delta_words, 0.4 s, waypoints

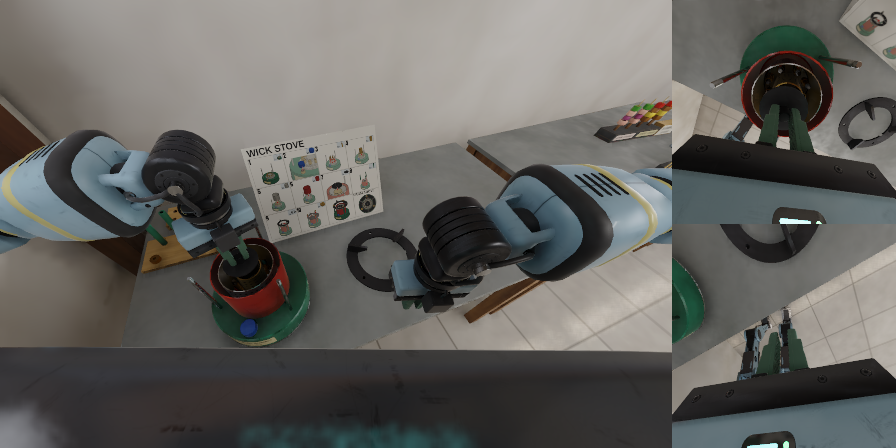R 143 415 156, -1 100 2, 100 1 5, 12. L -195 380 235, -1 100 -1, 79 1 61, 15. Base. Camera 617, 0 77 64, 100 0 0

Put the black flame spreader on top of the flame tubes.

R right 0 L down 14 tipaway 0 close 7
